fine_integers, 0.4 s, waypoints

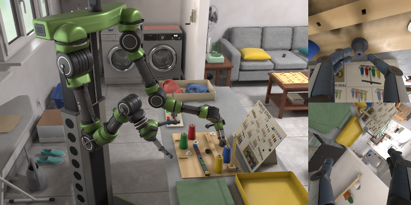R 540 -169 1230, 62 61 -50, -20 73 65, 126, tips 0 -75 146, 12 74 147, -12 74 147. L 575 498 856, 34 10 -93, -28 96 0, 37, tips 0 28 146, 12 -26 147, -12 -26 147. Base. Camera 1007 -1124 1932, -45 77 -45, 87 50 0
54038,-16916,123049,735,22415,9423,12610,0,-7487,14558,1152,7367,14672,-1151,7367,14672,57478,49787,85588,-3958,27533,727,3709,0,2780,14571,1151,-2639,14717,-1152,-2639,14684,0,0,0

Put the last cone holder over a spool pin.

54037,-16822,123064,701,22467,9437,12610,0,-7483,14560,1152,7361,14675,-1152,7361,14675,57390,49789,83731,-3952,27527,727,3705,0,2698,14563,1152,-2655,14714,-1151,-2605,14678,38,21,3
